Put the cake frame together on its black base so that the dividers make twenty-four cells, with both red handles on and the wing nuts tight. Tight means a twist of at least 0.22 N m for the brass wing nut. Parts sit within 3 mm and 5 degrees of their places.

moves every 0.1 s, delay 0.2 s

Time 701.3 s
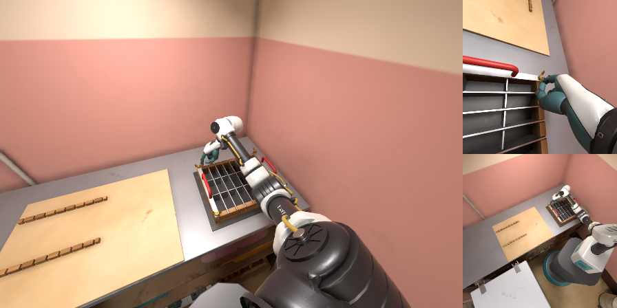C540 R481636396514599499402514514000t533578594i523609622m505540564r490537559l478538555e532606326 E455538

R494499487i509495501
R491500486i510495501
R489500487i511497500
R487500489i513499500
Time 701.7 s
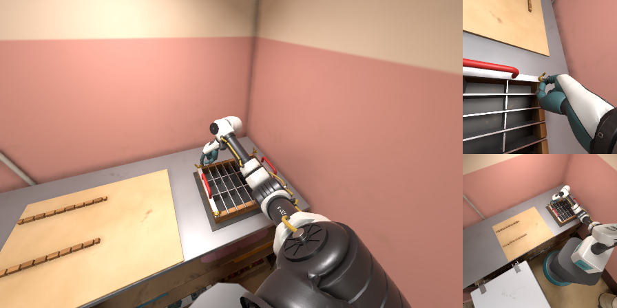C540 R480636395514599499402514515000t533578594i522605623m505540564r490537559l478538555e532607325 E455538

R486501491i515501499
R485501493i516504498
R486502495i517507498
R487501497i517508497
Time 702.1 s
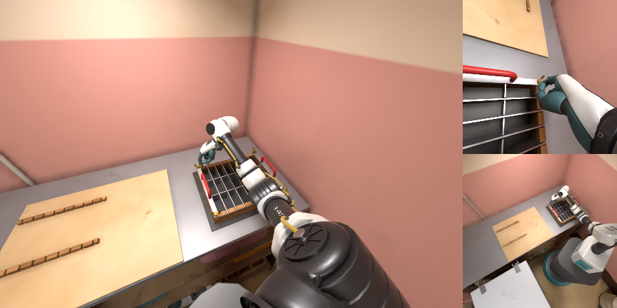C540 R477636395514599500402514516000t533578594i522596625m505540564r490537559l478538555e528607325 E455538

R490501499i517513496
R493502500i517517495
R494502498i515520494
Ri514522493
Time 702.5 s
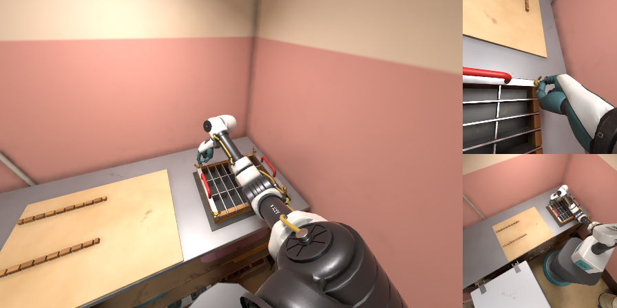C540 R475636398514599499402514515000t533578594i529590626m505540564r490537559l478538555e523606327 E455538

Ri513523492
R492501493i512525491
Ri511527490
R496501493i510529489
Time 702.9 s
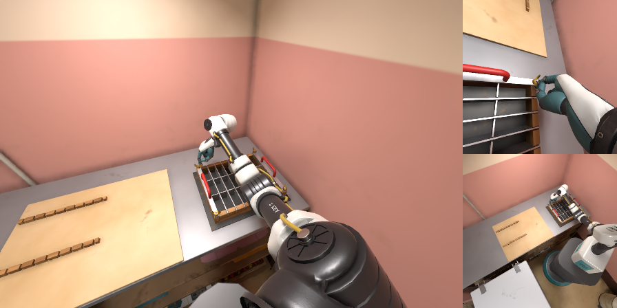C540 R475636399514599499402514514000t533578594i533591626m505540564r490537559l478538555e522604328 E455538

R511501493i510530488
R522499494i509531486
R517492495i508527486
R505482495i506520487
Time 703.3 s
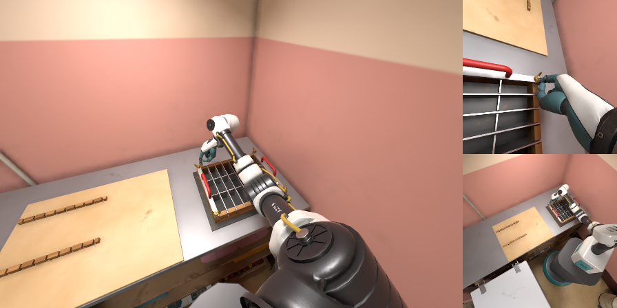C540 R480636399515599499402515513000t533578594i534607622m505540564r490537559l478538555e525604328 E455538

R497475496i505516488
R497472500i494499502
R496470505i491487510
R496471506i491485511
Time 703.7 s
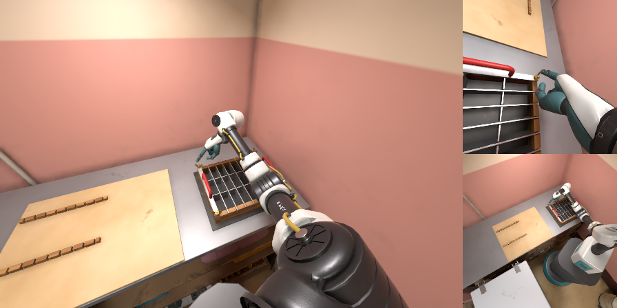C540 R482630399514599499402514512000t533578594i540632607m505540564r490537559l478538555e530603330 E455538

R497481503i495487507
R499492500
Ri499495502
Ri499496501
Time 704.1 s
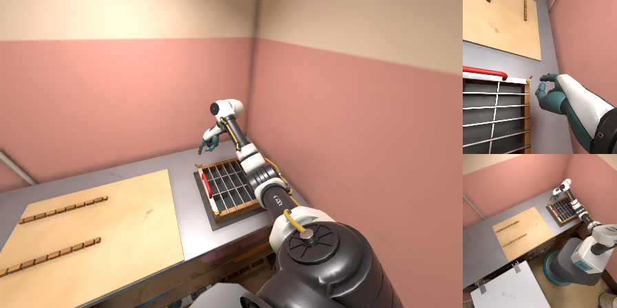C540 R481621401514599498402514512000t533578594i530614620m505540564r490537559l478538555e526598333 E455538

R500498498
hold
R499498498
R498498497
R498498497
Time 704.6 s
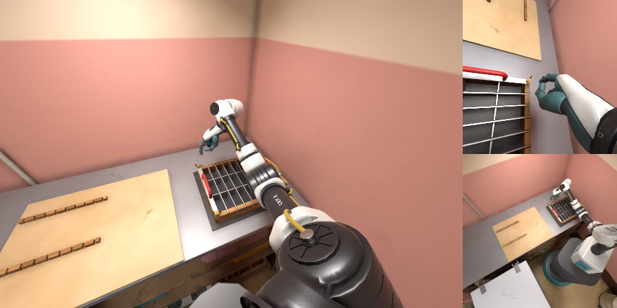C540 R481621401514599498402514512000t533578594i529609621m505540564r490537559l478538555e526598333 E455538

hold
hold
R498506499
R496514499
R497520498
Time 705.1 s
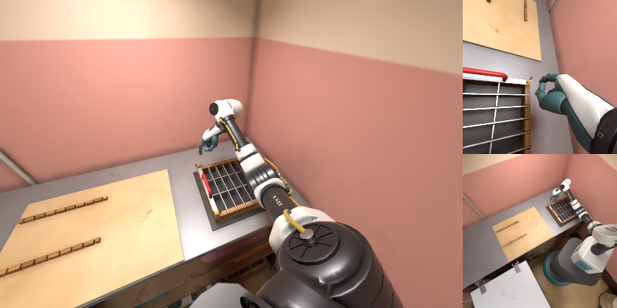C540 R481621400514599498402514512000t533578594i529609621m505540564r490537559l478538555e526598333 E455538

R498519498
R500512498
hold
hold
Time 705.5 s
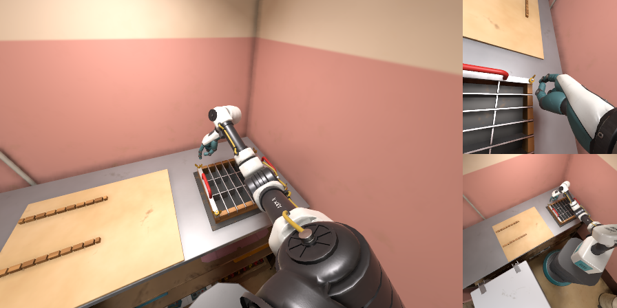C540 R480629400514599498402514512000t533578594i529609621m505540564r490537559l478538555e525600331 E455538

hold
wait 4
R500505498
R500511498500501500500
R500515498
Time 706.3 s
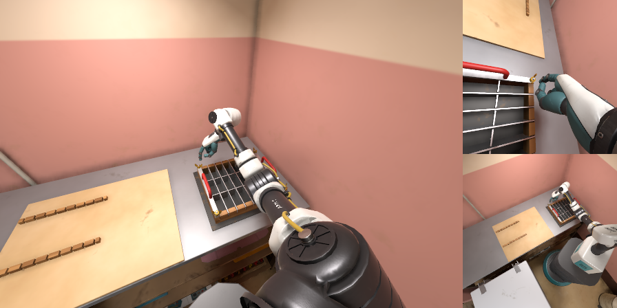C540 R480630401514599498402514512000t533578594i529609621m505540564r490537559l478538555e525601331 E455538

R500513498
R501508495
R503503492
R504498490
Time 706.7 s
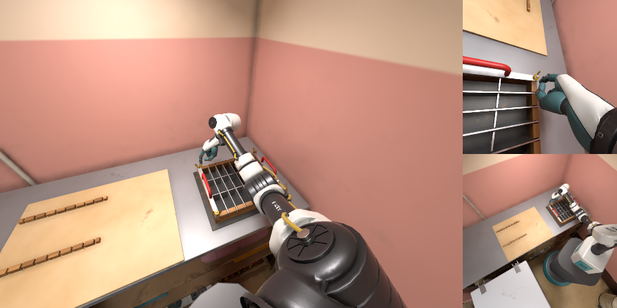C540 R480636400514599498402514512000t533578594i529609621m505540564r490537559l478538555e525603329 E455538

R504498489
R501498489
R499498490
R498498492
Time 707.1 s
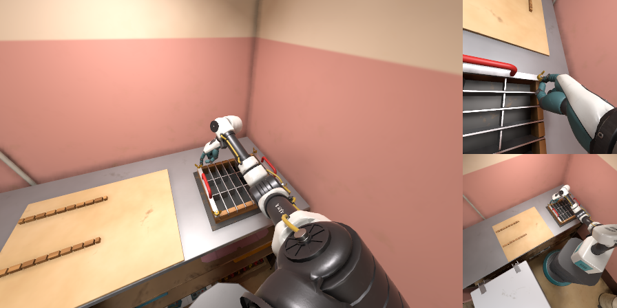C540 R481637397514599499402514513000t533578594i526611621m505540564r490537559l478538555e530605328 E455538

Ri506498501
Ri507498501
Ri508498501
Ri509499501
R500499498
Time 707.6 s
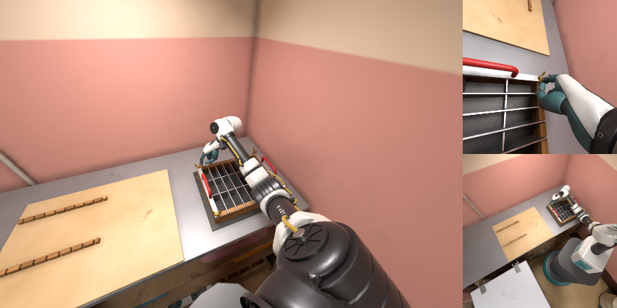C540 R481637396514599498402514515000t533578594i524610621m505540564r490537559l478538555e531606326 E455538

R500499504i510498500
R500495506i508500500
R500488503i507499500
R500481500
R499475500i504500499
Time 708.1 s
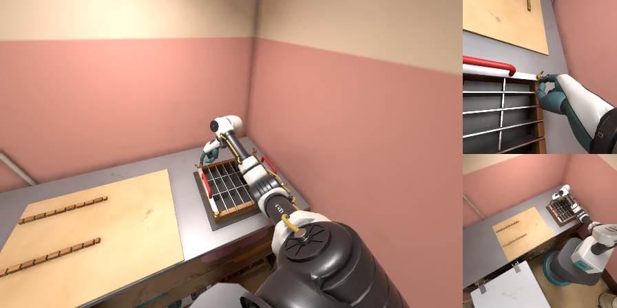C540 R481636398514599498402514514000t533578594i531610622m505540564r490537559l478538555e529604328 E455538

R499471501
R500467504i496500500
R500473504i494500500
R500484502
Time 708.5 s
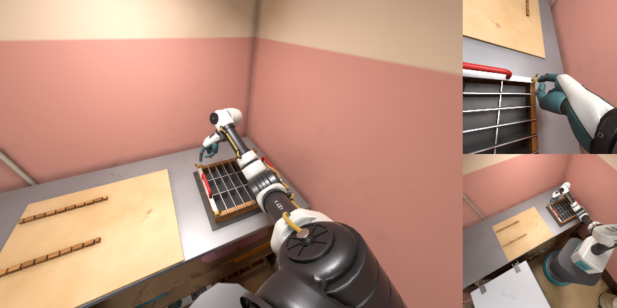C540 R481628399514599498402514513000t533578594i535610621m505540564r490537559l478538555e527601331 E455538

hold
hold
hold
R507498499500507500500
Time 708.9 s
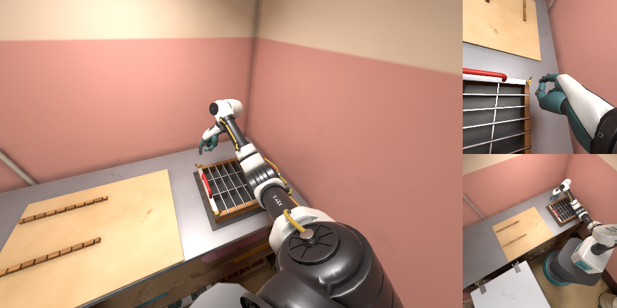C540 R481621401514599498402514512000t533578594i529610621m505540564r490537559l478538555e526598333 E455538

R513498501500515500500
R517498502500519500500
R517498502501520500500
R516498502501520500500
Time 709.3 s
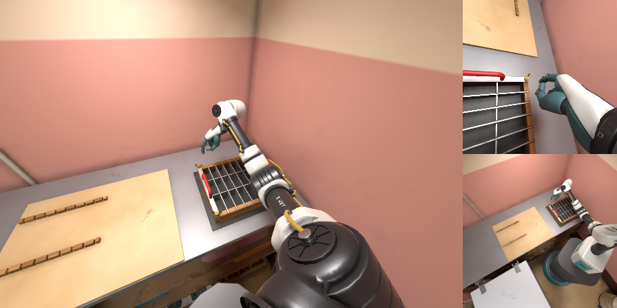C540 R484621401514599496404514525000t533578594i529610621m505540564r490537559l478538555e529599332 E455538

R516498502500519500500
R516498502500519500500
R516498502500519500500
R517498502500519500500
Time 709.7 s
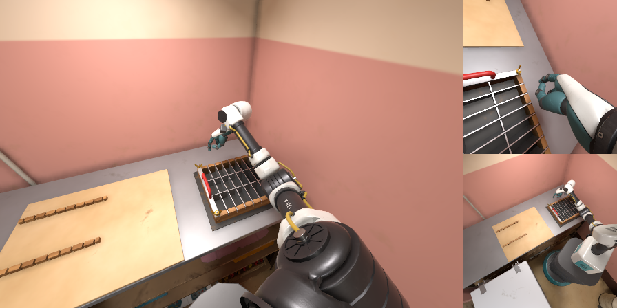C540 R491621403512599493415514551000t533578594i529610621m505540564r490537559l478538555e538600330 E455538

R517498502500520500500
R517498502501520500500
R516498502501519500500
R516498502500519500500
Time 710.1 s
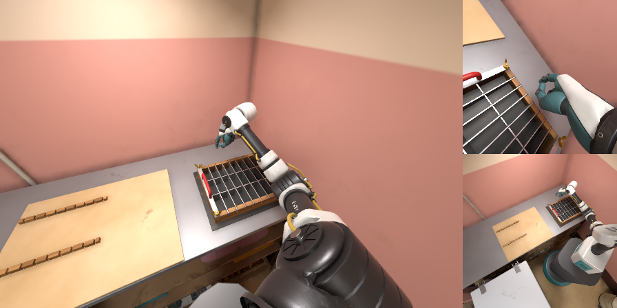C540 R497621404509599490432514572000t533578594i529610621m505540564r490537559l478538555e546600329 E455538

R517498502500519500500
R517498502500519500500
R517498502500519500500
R517498502500519499500
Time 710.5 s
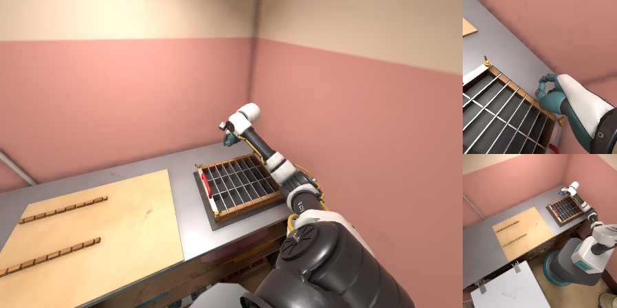C540 R504621405506599488454513588000t533578594i529610621m505540564r490537559l478538555e552600327 E455538

R516499502500520499500
R516499502500519500500
R516498502500519500500
R517497502500519500500
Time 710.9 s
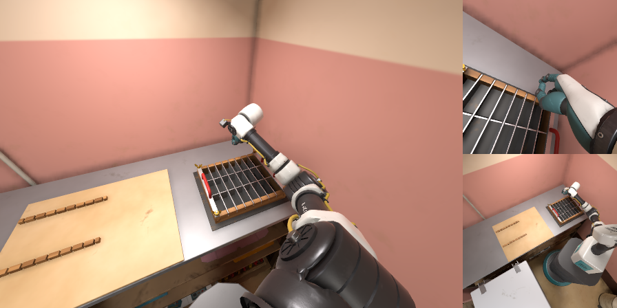C540 R510621407503599487480514597000t533578594i529610621m505540564r490537559l478538555e555599326 E455538

R516498501500519500500
R517499501500519499500
R517498502500520499500
R516498502500519500500
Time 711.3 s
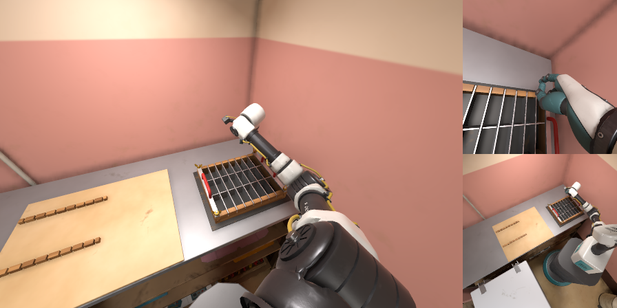C540 R517621408499599486507514599000t533578594i529610621m505540564r490537559l478538555e557598326 E455538

R516498501500519500500
R517498501500519500500
R517499501500520500500
R516501502500519499500
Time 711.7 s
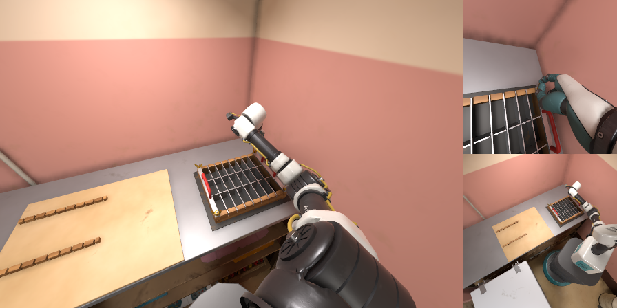C540 R524621409495599487534514593000t533578594i529610621m505540564r490537559l478538555e557598326 E455538

R515506502500518499500
R510517500500512500500
R505525499501506500500
R502519498
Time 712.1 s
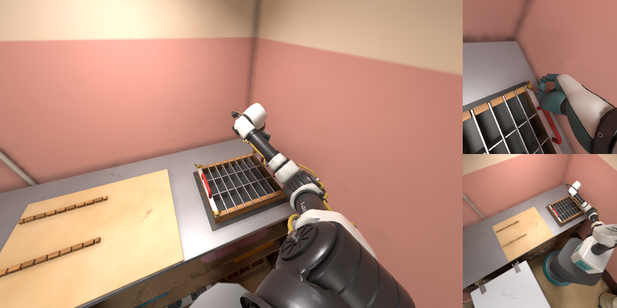C540 R531623411492599489557514581000t533578594i529610621m505540564r490537559l478538555e555599327 E455538

R500506499
R500498499
hold
hold
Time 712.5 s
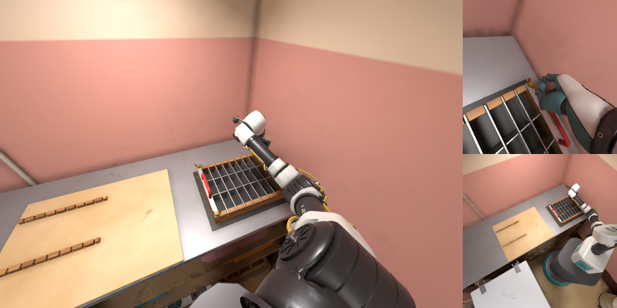C540 R531630411492599489559514579000t533578594i529610621m505540564r490537559l478538555e555601325 E455538

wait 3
R499503498499501500500
R499509498
R499512499
R499511498
R497507495
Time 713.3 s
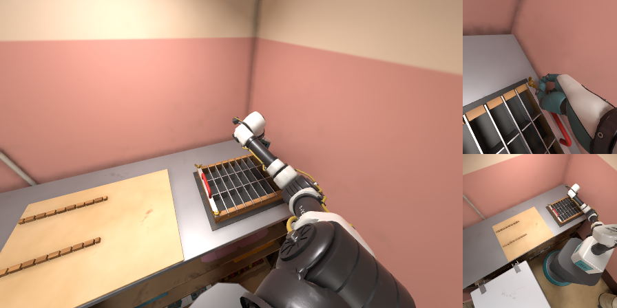C540 R531632411492599488560514579000t533578594i529610621m505540564r490537559l478538555e554602325 E455538

R495502491
R492499490
R491498492
R490498495
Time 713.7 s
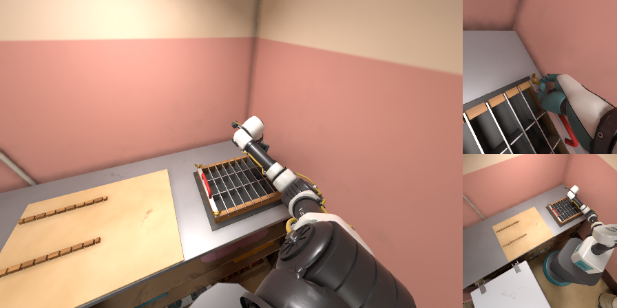C540 R530636409492599488560514579000t533578594i529610621m505540564r490537559l478538555e554604323 E455538

R489498496
R488498499
R488498502
R489498505i503496502
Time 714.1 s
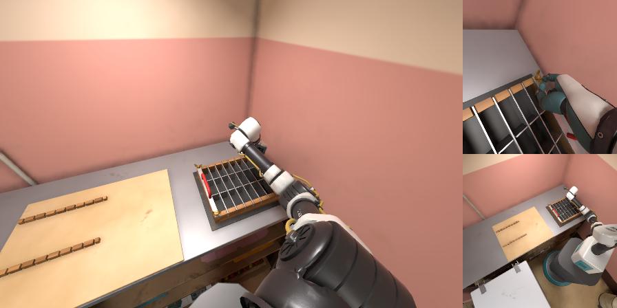C540 R527636407492599489560514579000t533578594i528613620m505540564r490537559l478538555e551606323 E455538

R490498508i503496502
R491499510i506496502
R493500512
R498500512i507501500
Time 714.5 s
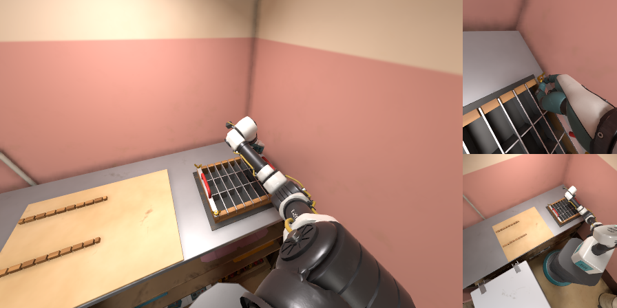C539 R524635409492599489562514578000t533578594i522609622m505540564r490537559l478538555e545607324 E455538

R503499510i507504498
R507498508i507504498
R509498506i505506498
R511498503i503505498
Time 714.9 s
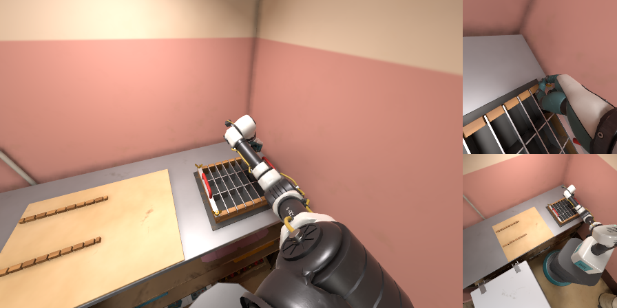C540 R523636413492599488560514578000t533578594i528604624m505540564r490537559l478538555e541606326 E455538

R511498500i502504498
R511498497i501504498
R510498494i499505498
R509498491i495504499
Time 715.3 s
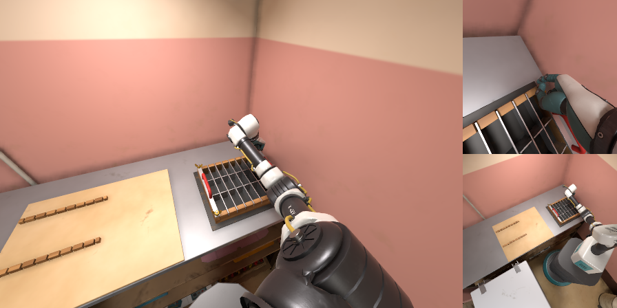C540 R527636415492599488560514579000t533578594i535606622m505540564r490537559l478538555e543605326 E455538

R507498489i498503499
R504497488i497501500
R500498488i496499501
R497498488
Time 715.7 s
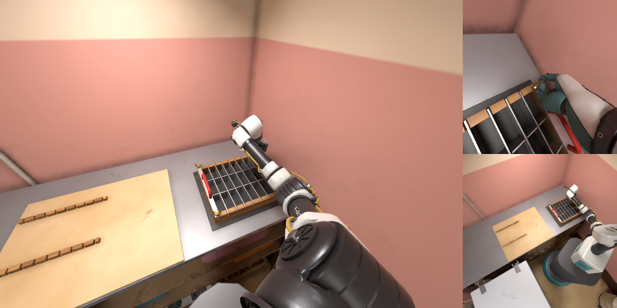C540 R530636412492599489559514579000t533578594i534613620m505540564r490537559l478538555e550604324 E455538

R495498489i495497502
R493498491i495496502
R491498493i495493503
R489499495i497492503
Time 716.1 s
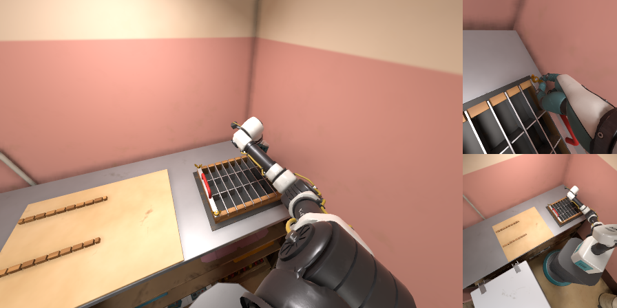C540 R529636409492599489560514579000t533578594i531615619m505540564r490537559l478538555e554605323 E455538

R488499498i499492503
R488498502i500494502
R489498504i500494502
R491499507
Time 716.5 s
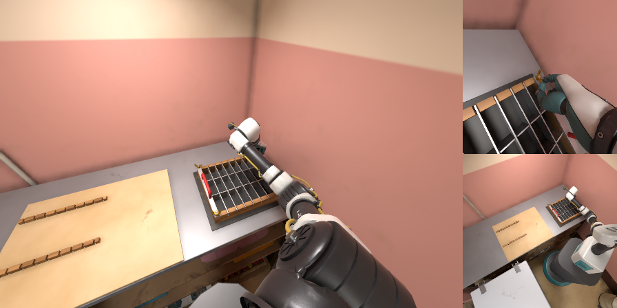C540 R526636407492599489560514579000t533578594i525612621m505540564r490537559l478538555e550606323 E455538

R493499509
R496499510i503499500
R499499510i505501500
R502499510i506502500
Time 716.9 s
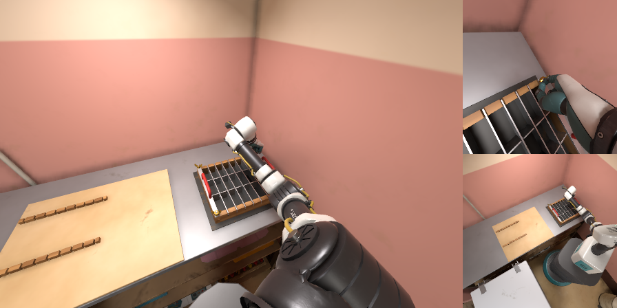C540 R523636410492599488561514578000t533578594i522605623m505540564r490537559l478538555e544607324 E455538

R505499510i506506498
R508499508i506508497
R510498505i506509497
R512497501i504511496
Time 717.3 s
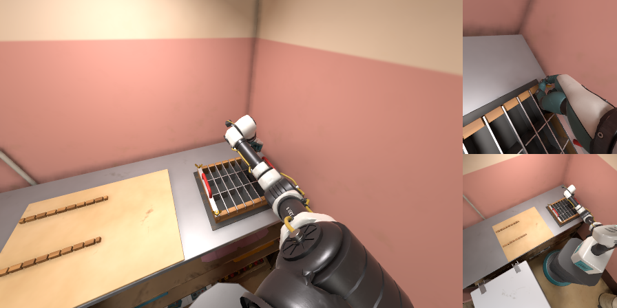C540 R524636414492599488560514579000t533578594i527601624m505540564r490537559l478538555e541606326 E455538

R512497498i502508497
R511497495i502507497
R509497493i498505498
R506498494
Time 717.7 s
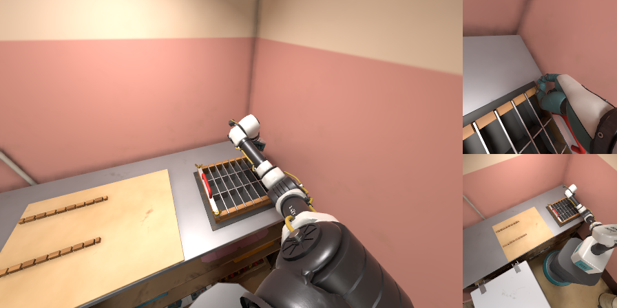C540 R527636415492599488560514579000t533578594i533609621m505540564r490537559l478538555e545605326 E455538

Ri495502500
Ri496502500
Ri497500500
Ri496499501
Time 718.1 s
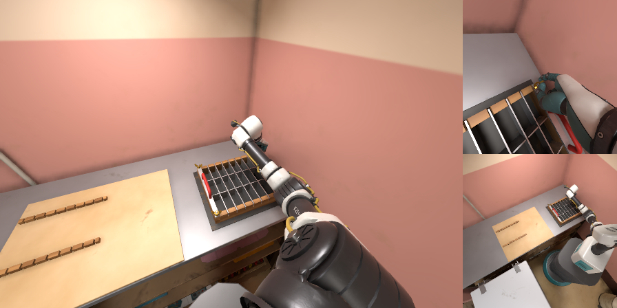C540 R529636413492599488559514579000t533578594i533614619m505540564r490537559l478538555e548604325 E455538

Ri496498501
R502498495i496497502
R503498491i497496502
R501498488i498495502
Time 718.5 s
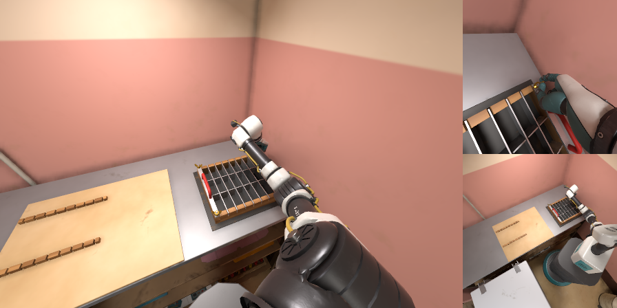C540 R530636413492599488560514579000t533578594i530615620m505540564r490537559l478538555e548604325 E455538

R499498487i498494502
R496498488
R493498490i499495502
R491498493i500495502
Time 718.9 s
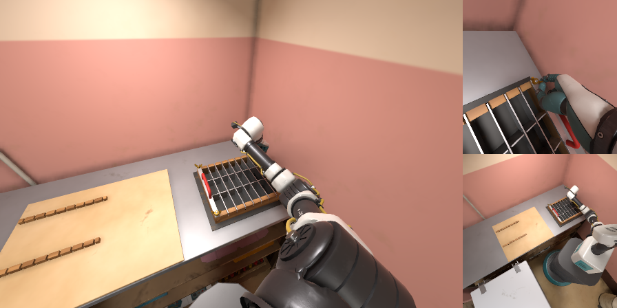C540 R530636410492599489560514579000t533578594i528613620m505540564r490537559l478538555e553604323 E455538

R489498495i500494502
R489498498
R489498501i501494502
R489498504
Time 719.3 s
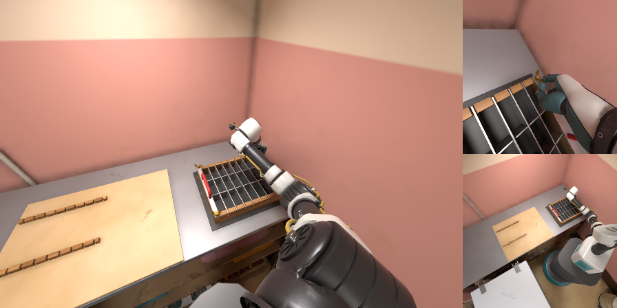C540 R527636407492599489560514579000t533578594i527611621m505540564r490537559l478538555e552606322 E455538

R491498507i502497501
R493498509i503498500
R496498510i504500500
R499499510
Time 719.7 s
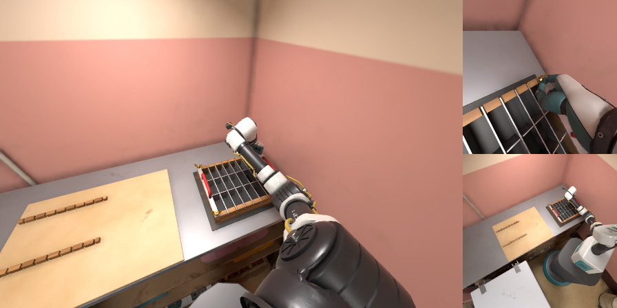C540 R523636409492599488560514578000t533578594i526606623m505540564r490537559l478538555e546607324 E455538

R502499510i504504499
R505499509i503503499
R508499507
R510498505i502505498
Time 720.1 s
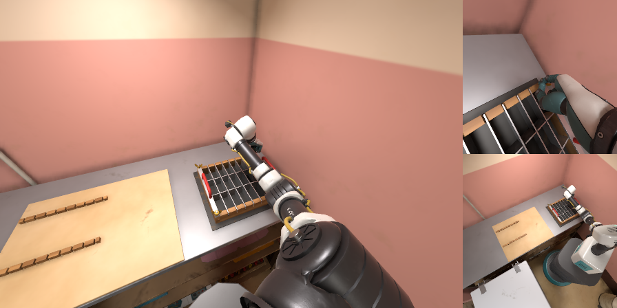C540 R523636413492599488560514579000t533578594i528604623m505540564r490537559l478538555e542607326 E455538

R512497502i501506498
R512498499i500507498
R512498496i500508497
R511498493i499507497
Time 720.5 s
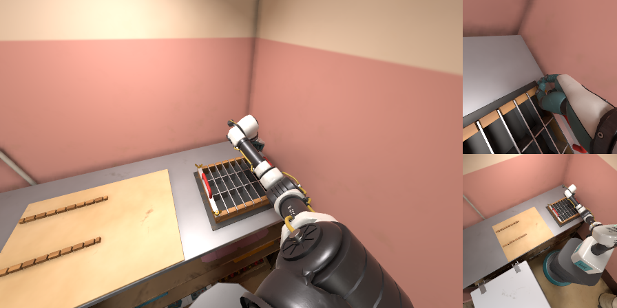C540 R526636415491599488560514579000t533578594i531605623m505540564r490537559l478538555e543605326 E455538

R509497490
R506497489
R502497488i497501500
R499498488i496500500
